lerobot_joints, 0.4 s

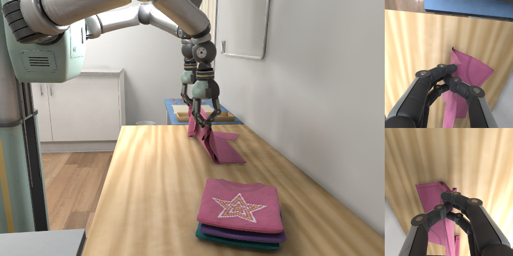R joints 110 28 -119 95 -67 12 -24, 580 -169 147, 7 0 -100, -100 0 -7, 0, tips 0 -3 142, 23 -5 140, 0 14 147, -23 -1 142. L joints 110 33 -120 96 -69 11 -29, 577 211 147, 6 0 -100, 100 1 6, 0, tips 0 -1 140, 23 6 140, 0 -15 148, -23 -2 144. Torso joints 738. Base. Camera 402 -1136 398, 13 96 -27, 99 -13 3
{"right_j1.pos": 109.7, "right_j2.pos": 28.2, "right_j3.pos": -119.5, "right_j4.pos": 94.6, "right_j5.pos": -66.9, "right_j6.pos": 11.9, "right_j7.pos": -24.5, "right_grip.pos": 0, "right_thumb_x.pos": 0.0, "right_thumb_y.pos": -3.1, "right_thumb_z.pos": 142.0, "right_index_x.pos": 23.0, "right_index_y.pos": -5.4, "right_index_z.pos": 140.4, "right_middle_x.pos": 0.0, "right_middle_y.pos": 13.6, "right_middle_z.pos": 147.1, "right_ring_x.pos": -23.0, "right_ring_y.pos": -0.6, "right_ring_z.pos": 142.4, "left_j1.pos": 109.9, "left_j2.pos": 33.5, "left_j3.pos": -119.6, "left_j4.pos": 95.6, "left_j5.pos": -68.5, "left_j6.pos": 11.2, "left_j7.pos": -28.8, "left_grip.pos": 0, "left_thumb_x.pos": 0.0, "left_thumb_y.pos": -1.4, "left_thumb_z.pos": 140.3, "left_index_x.pos": 23.0, "left_index_y.pos": 5.8, "left_index_z.pos": 140.1, "left_middle_x.pos": 0.0, "left_middle_y.pos": -14.6, "left_middle_z.pos": 148.5, "left_ring_x.pos": -23.0, "left_ring_y.pos": -2.0, "left_ring_z.pos": 143.7, "t1.pos": 737.8, "forward.pos": 0.0, "left.pos": 0.0, "turn_left.pos": 0.0}

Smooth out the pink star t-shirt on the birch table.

{"right_j1.pos": 109.1, "right_j2.pos": 31.4, "right_j3.pos": -120.3, "right_j4.pos": 103.5, "right_j5.pos": -63.9, "right_j6.pos": 3.5, "right_j7.pos": -19.4, "right_grip.pos": 0, "right_thumb_x.pos": 0.0, "right_thumb_y.pos": 16.8, "right_thumb_z.pos": 128.9, "right_index_x.pos": 23.0, "right_index_y.pos": -4.7, "right_index_z.pos": 140.4, "right_middle_x.pos": 0.0, "right_middle_y.pos": -6.5, "right_middle_z.pos": 138.9, "right_ring_x.pos": -23.0, "right_ring_y.pos": -6.6, "right_ring_z.pos": 139.3, "left_j1.pos": 108.6, "left_j2.pos": 37.6, "left_j3.pos": -119.7, "left_j4.pos": 104.5, "left_j5.pos": -65.6, "left_j6.pos": 2.7, "left_j7.pos": -24.4, "left_grip.pos": 0, "left_thumb_x.pos": 0.0, "left_thumb_y.pos": -18.3, "left_thumb_z.pos": 128.7, "left_index_x.pos": 23.0, "left_index_y.pos": 5.2, "left_index_z.pos": 139.8, "left_middle_x.pos": 0.0, "left_middle_y.pos": 7.2, "left_middle_z.pos": 138.9, "left_ring_x.pos": -23.0, "left_ring_y.pos": 6.1, "left_ring_z.pos": 139.7, "t1.pos": 737.0, "forward.pos": 0.1, "left.pos": 0.1, "turn_left.pos": 0.0}
